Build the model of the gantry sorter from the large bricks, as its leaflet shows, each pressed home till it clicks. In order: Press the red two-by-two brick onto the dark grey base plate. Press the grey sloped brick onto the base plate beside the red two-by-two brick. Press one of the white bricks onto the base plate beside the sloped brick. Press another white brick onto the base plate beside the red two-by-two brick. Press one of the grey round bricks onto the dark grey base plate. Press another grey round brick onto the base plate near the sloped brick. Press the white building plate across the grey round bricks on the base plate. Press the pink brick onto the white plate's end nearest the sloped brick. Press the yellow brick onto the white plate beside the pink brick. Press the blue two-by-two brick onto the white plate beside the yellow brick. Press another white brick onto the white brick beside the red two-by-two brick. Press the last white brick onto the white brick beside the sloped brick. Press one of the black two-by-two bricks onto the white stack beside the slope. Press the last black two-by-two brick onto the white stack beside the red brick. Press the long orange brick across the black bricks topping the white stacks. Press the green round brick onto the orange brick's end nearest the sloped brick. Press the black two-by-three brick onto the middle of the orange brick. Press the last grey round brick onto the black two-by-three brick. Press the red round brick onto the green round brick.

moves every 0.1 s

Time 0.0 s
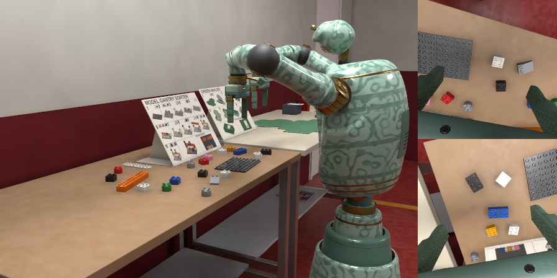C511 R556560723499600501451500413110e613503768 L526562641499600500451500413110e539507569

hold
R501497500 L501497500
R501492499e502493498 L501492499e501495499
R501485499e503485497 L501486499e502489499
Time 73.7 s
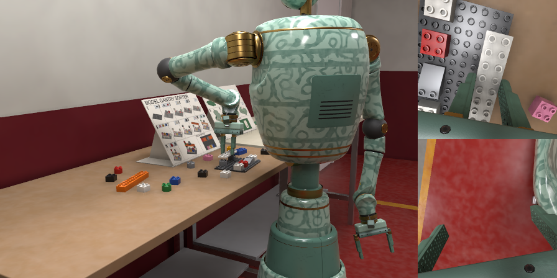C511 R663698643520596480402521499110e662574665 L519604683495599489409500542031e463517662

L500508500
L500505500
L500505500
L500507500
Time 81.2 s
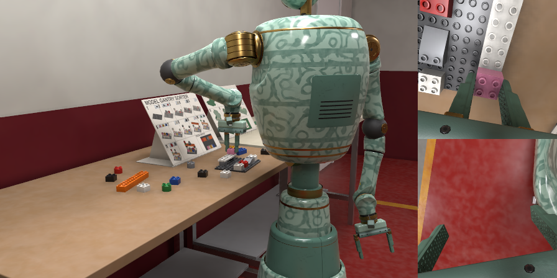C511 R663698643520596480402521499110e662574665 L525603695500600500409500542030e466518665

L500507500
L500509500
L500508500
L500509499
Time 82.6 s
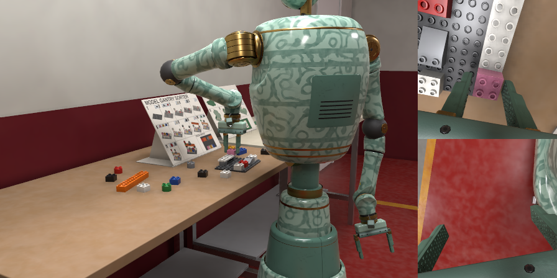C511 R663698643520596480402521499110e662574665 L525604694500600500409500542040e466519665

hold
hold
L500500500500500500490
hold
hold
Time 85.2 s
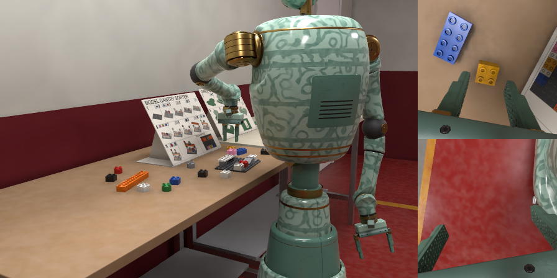C511 R663698643520596480402521499110e662574665 L527602746500600500408500540046e493521686

hold
hold
L501507501
L502514502
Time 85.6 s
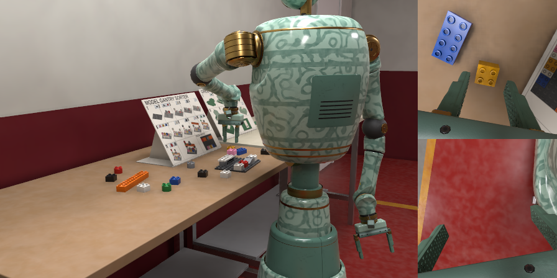C511 R663698643520596480402521499110e662574665 L527604746500600500408500540046e494522686

L502518501
L500517500
L500515500
L500512500
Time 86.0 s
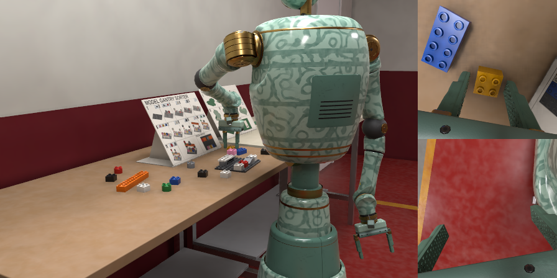C511 R663698643520596480402521499110e662574665 L527610746500600500408500540046e498527686

L500506500e503500501
hold
hold
L500500500500499500472
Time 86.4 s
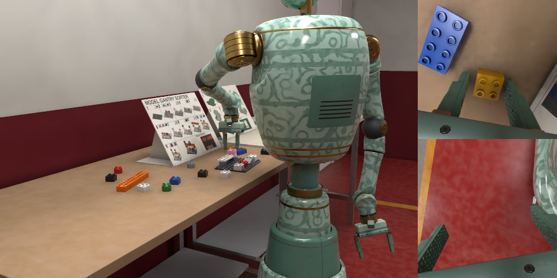C511 R663698643520596480402521499110e662574665 L527612746500600500408500540044e498527687

hold
hold
L500499499
hold
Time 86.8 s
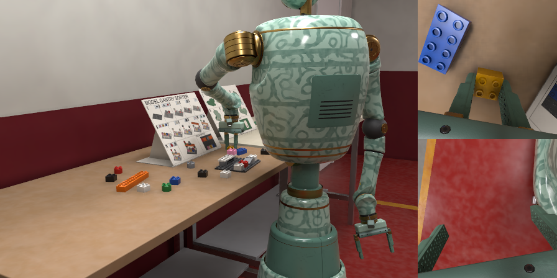C511 R663698643520596480402521499110e662574665 L527612746500600500408500539030e498527687

hold
hold
L500488500
L500477500
L500474500
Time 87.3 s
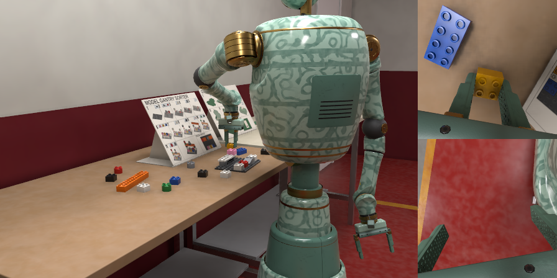C511 R663698643520596480402521499110e662574665 L527607746500600500408500539030e496524687

L500478499
L500487500
L500495500
hold
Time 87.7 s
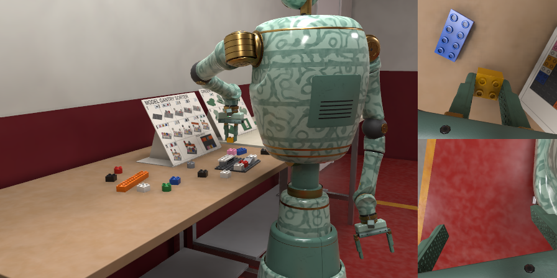C511 R663698643520596480402521499110e662574665 L527601746500600500408500539030e494521687

hold
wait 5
B498502502
B491506507
L500500499 B482512515
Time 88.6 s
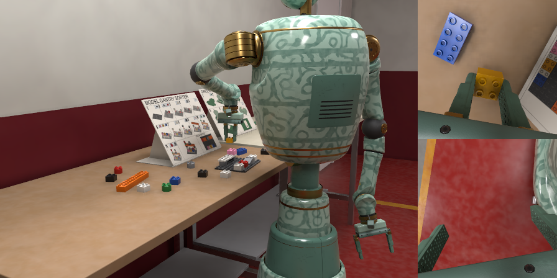C511 R662698642520596480402521498110e661574664 L526601744500600499408500538030e493521684

B474518522
B467523527
B462526530
B460526532
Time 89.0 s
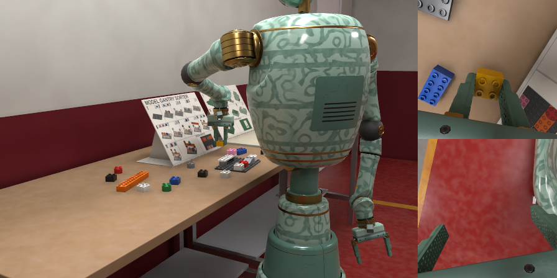C511 R656698632522596481403521491110e653574654 L512601723500600500405500531030e484521661

B461526532
B465524529
L500500500 B471520524
B479514517
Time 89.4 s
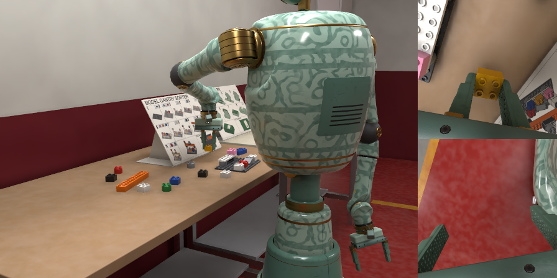C511 R651697620524596484404521483110e646574642 L500601698500600500403500523030e477521635

B488508509
hold
hold
hold
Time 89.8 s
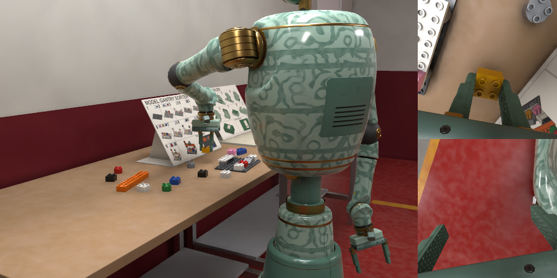C511 R650698618524596484404521481110e645574639 L498601694500600500402500521030e476521630

hold
hold
hold
hold
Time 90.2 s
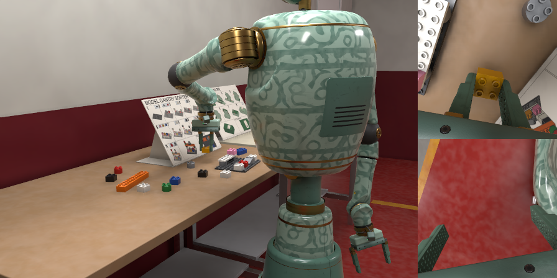C511 R650698618524596484404521481110e645574639 L498601694500600500402500521030e476521630

L510496495500503500500
L521492489500506500500
L530489485500508500500
L534488483499510500500
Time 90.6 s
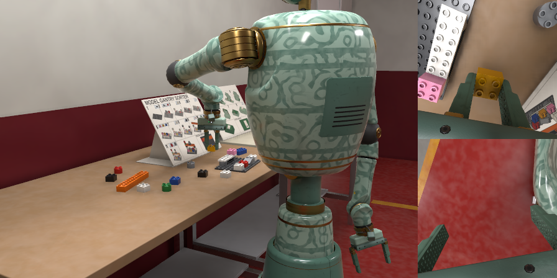C511 R650698618524596484404521481110e645574639 L504599691500600500404500527030e474519629

L533489483499510500500
L530492485500509500500
L522500490500506500500
L513506494499504499500
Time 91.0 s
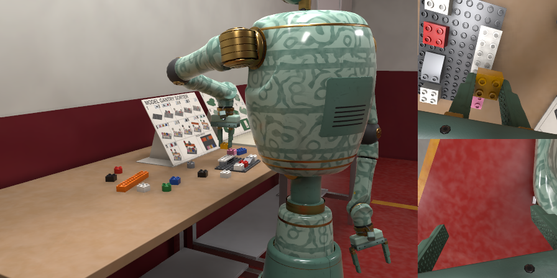C511 R650698618524596484404521481110e645574639 L518596684499600500409499541030e475517630

L506506497
hold
hold
hold
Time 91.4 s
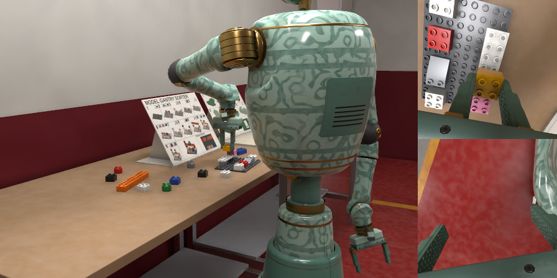C511 R650698618524596484404521481110e645574639 L520597683500600500409501542030e476518631

L500507500
L500513500
L500513500501501501500
L500508499
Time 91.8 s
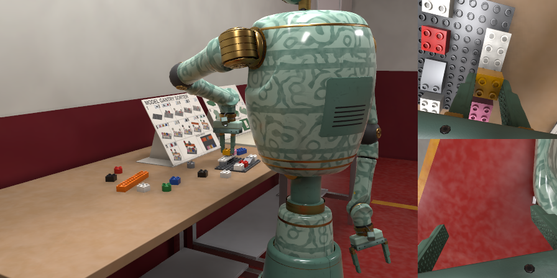C511 R650698618524596484404521481110e645574639 L520602684500600500410500543030e477521630

L500506499500500500500
L500505500
L500505500
L500508500
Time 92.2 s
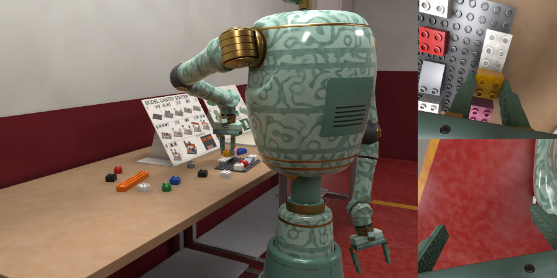C511 R650698618524596484404521481110e645574639 L520603683500600500410500543030e477522630

L500511500
L500513500
hold
hold
L500504500
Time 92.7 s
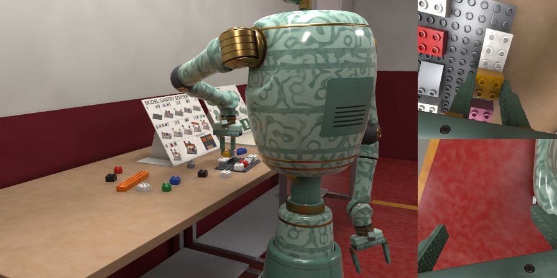C511 R650698617524596484404521481110e645574639 L520604683500600500410500543030e478523630

L500501500
L500500500
hold
L500500499
hold
L500500499500500500510
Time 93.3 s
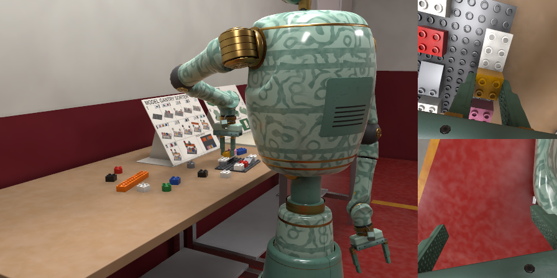C511 R650698618524596484404521481110e645574639 L520604684500600500410500543030e478523630

hold
L500500500500500500512
L500500500
hold
hold
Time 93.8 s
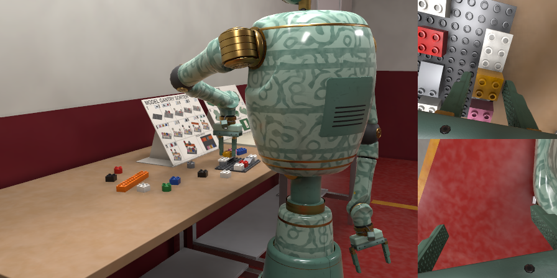C511 R650698618524596484404521481110e645574639 L520604683500600500410500543042e478523630

L499486498500500500503
L495474494500499500500
L485478480500498500500
L476490466500497500500
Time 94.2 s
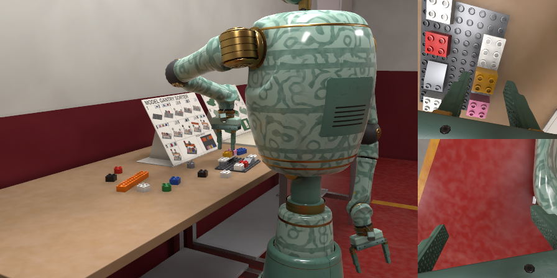C511 R650698618524596484404521481110e645574639 L517597680500600501409500541045e472518627

L470498459499496500500
L470502458499496500500
L470504458499496500500e470494464
L470504458499497500500
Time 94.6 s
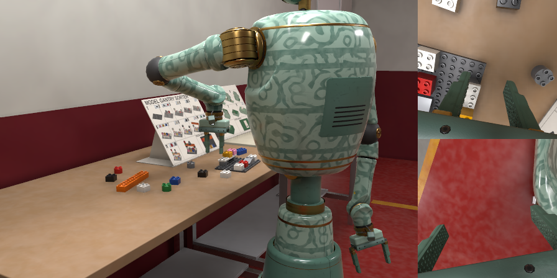C511 R650698618524596484404521481110e645574639 L504597662500600501407500536045e458515613

L470504458500497500500
L470504458500496500500
L470505457499496500500
L470504458499496500500
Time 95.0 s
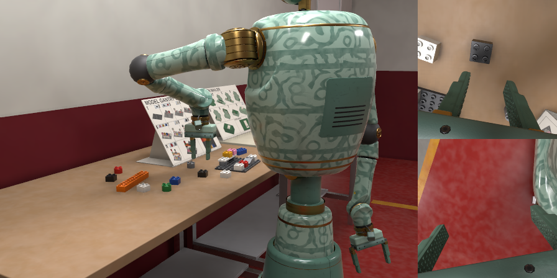C511 R650698618524596484404521481110e645574640 L492599647500600501405500532045e448514594

L471504459499496500500
L471504459499496500500
L472504460500497500500
L474504463500497500500
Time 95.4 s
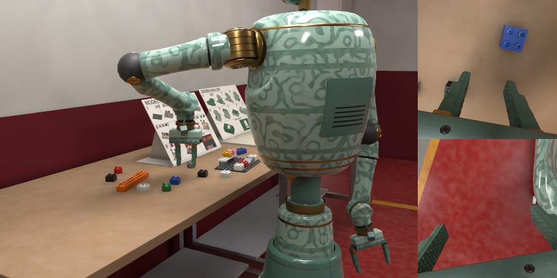C511 R650698618524596484404521481110e645574640 L478601627500600501403500526045e443512572

L478503470500497500500
L483502477
L491501488499499500500
L497500496
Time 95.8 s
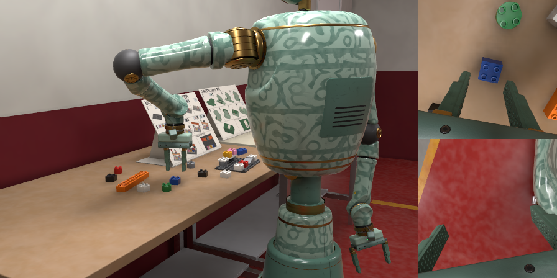C511 R650698618524596484404521481110e645574640 L470602617500600500403500523045e443510560

hold
hold
L499513499
L498525499
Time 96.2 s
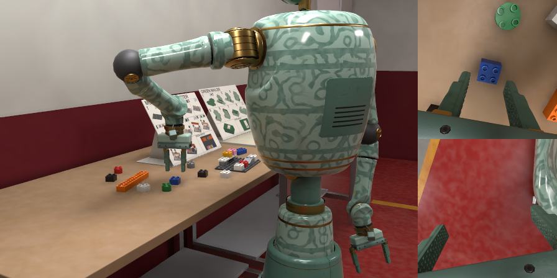C511 R650698618524596484404521481110e645574640 L470604617500600500403500523045e443511561

L498524500
L499517500
L500509499
hold
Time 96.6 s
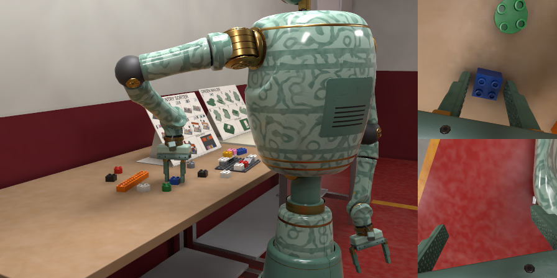C511 R650698618524596484404521481110e645574640 L469612617500600500403500523045e444515564

hold
L500499500500500500473
hold
L501500500
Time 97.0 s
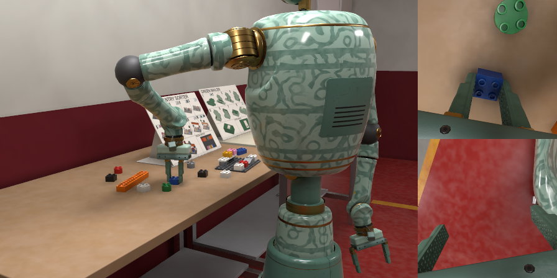C511 R650698618524596484404521481110e645574640 L469612617500600500403500523031e444515564

hold
hold
hold
L501483502500501500500e499491499
L504467506500502500500
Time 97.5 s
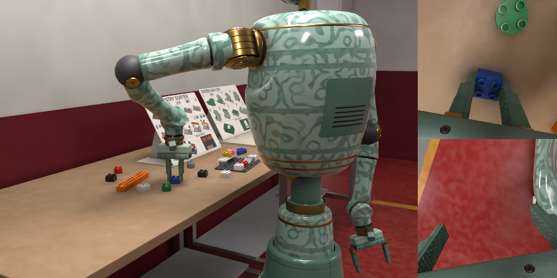C511 R650698618524596484404521481110e645574639 L470612617500600500403500523030e444513563

L512462515500503500500
L521465526500503500500
L528473536500504501500
L531482541500504500500
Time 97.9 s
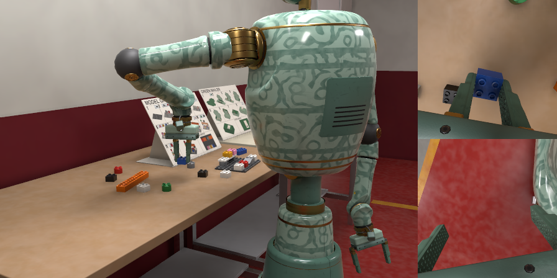C511 R650698618524596484404521481110e645574639 L478595627500600500404499528030e443510571

L533490543500504500500
L535494543500504500500
L535497543500504500500e516501557
L534499543500504500500
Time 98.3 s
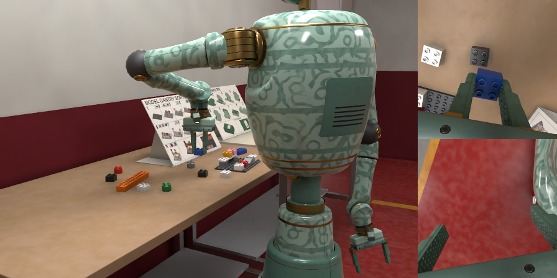C511 R650698618524596484404521481110e645574639 L493592646499600499406500534030e448511596

L534499543501504500500
L534500543501504500500
L533501542501504499500
L531504538501504499500
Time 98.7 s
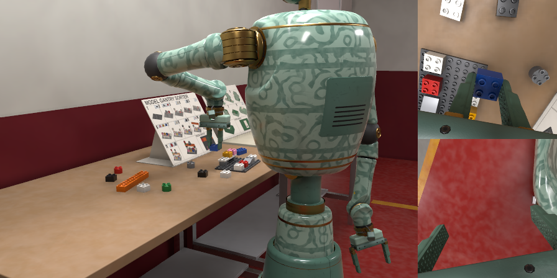C511 R650698618524596484404521481110e645574639 L508592664500600499408500539030e459512616

L522510527501503500500
L513515516
L505512507501501500500
hold
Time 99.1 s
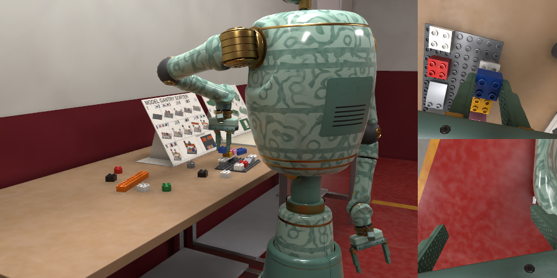C511 R650698618524596484404521481110e645574639 L515597672500600500409500542030e467517624

L499500500
hold
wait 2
L499500500
hold
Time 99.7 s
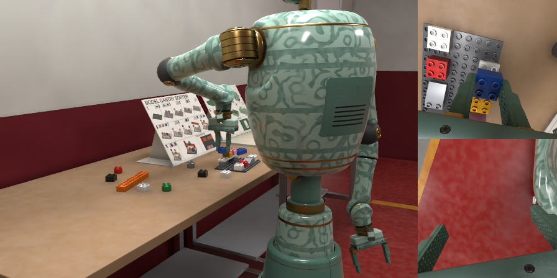C511 R650698618524596484404521481110e645574639 L514597672500600500409500542030e467517624

L499499500
hold
hold
hold
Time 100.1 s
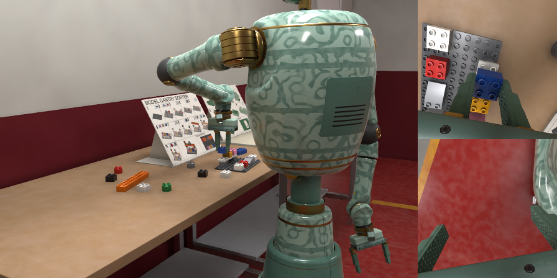C511 R650698618524596484404521481110e645574639 L514597672500600500409500542030e467517624

L500507499
L500514499
L500513499
L501509499
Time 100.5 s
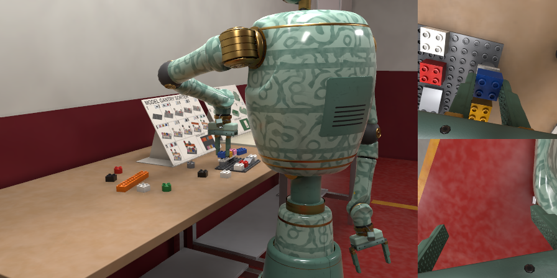C511 R650698618524596484404521481110e645574639 L514601672500600500409500542030e468519623

L501505500
L501504500
L500505499
L500507499
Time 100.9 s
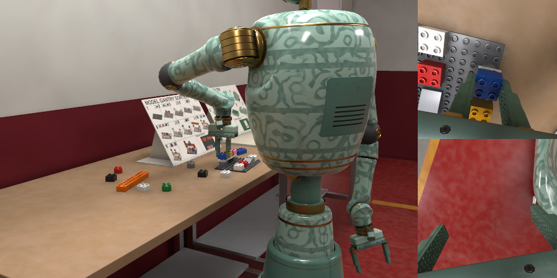C511 R650698618524596484404521481110e645573639 L514603672500600500409499542030e468521623

L500509499
L500510499
hold
hold
L500505499
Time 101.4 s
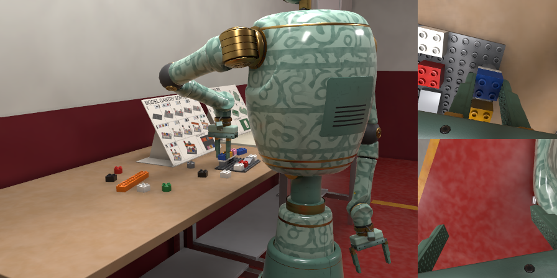C511 R650698618524596484404521481110e644574639 L514604672500600500409500542030e469521623

L500501499
hold
hold
hold
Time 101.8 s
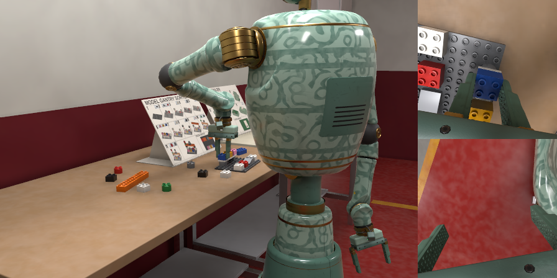C511 R650698618524596484404521481110e645574639 L514604672500600500409500542030e468521623

L500500499500500500510
hold
L500500500500500500510
L500500500
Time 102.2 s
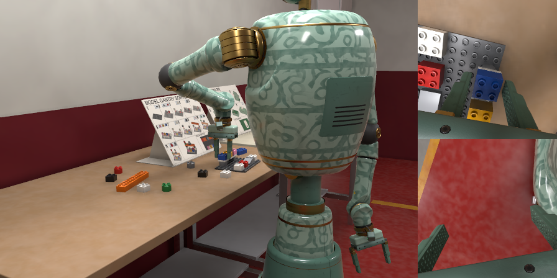C511 R650698618524596484404521481110e645574639 L514604672500600500409500542042e468521623

hold
hold
L500483498500500500504
L500468494
L501468477500501500500
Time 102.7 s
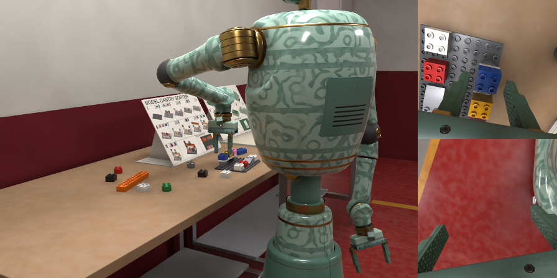C511 R650698618524596484404521481110e645574639 L514597671500600501409500542046e466517623

L501477458
L501487447499501500500
L502497445499501500500
L502508447499502500500
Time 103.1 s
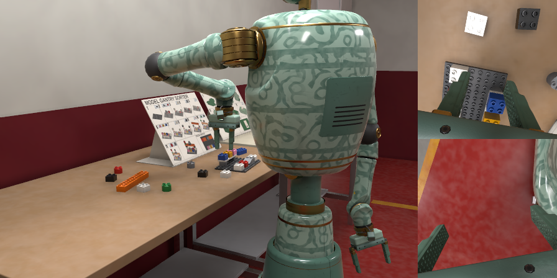C511 R650698618524596484404521481110e644574639 L515591651500600501410499544046e457512614

L502517453
L501524467
L501525482
L500516493499501500500
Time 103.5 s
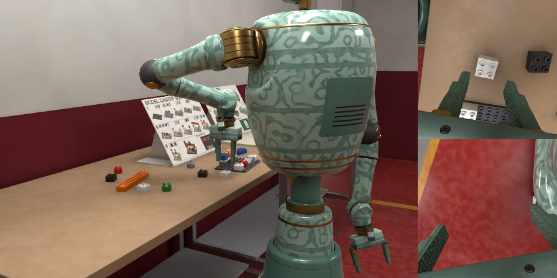C511 R650698618524596484404521481110e645574639 L515601637499600500411499545046e455519607

hold
hold
hold
L500512499
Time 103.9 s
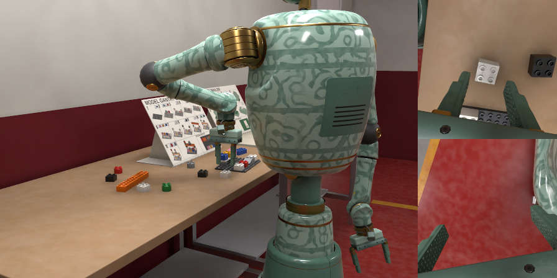C511 R650698618524596484404521481110e645574639 L515602637500600500411500546046e455520607

L500524499
L500525500
L501517500
L500509500
